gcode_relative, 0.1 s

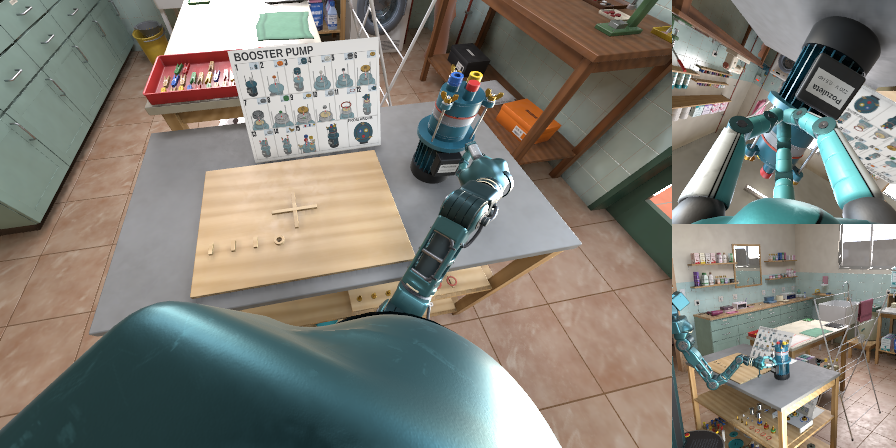R 676 39 152, 86 44 -25, -45 89 0, 2, tips 0 -9 154, 6 3 153, -10 6 152. Base. Head 34 57. Camera 88 39 590, 45 31 -84, 56 -83 0

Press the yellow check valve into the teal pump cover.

G91 G1 X2.4 Y3.4 Z0.8 A0.0 B0.0 C0.0 S0.4
M100 (middle) 1.7 -0.6 -0.5
